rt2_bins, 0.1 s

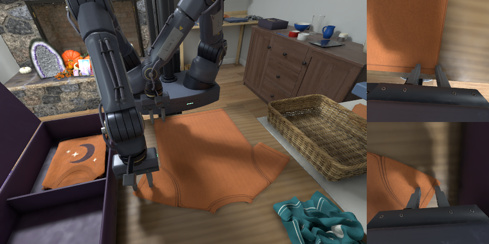R 553 -187 15, 0 0 -100, 0 -100 0, 34. L 248 -102 14, 0 0 -100, 0 -100 0, 35. Base. Camera 888 -129 485, -77 17 -61, 23 97 -3

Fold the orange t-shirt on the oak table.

0 128 129 127 128 128 128 199 127 129 128 128 128 128 197 128 128 128
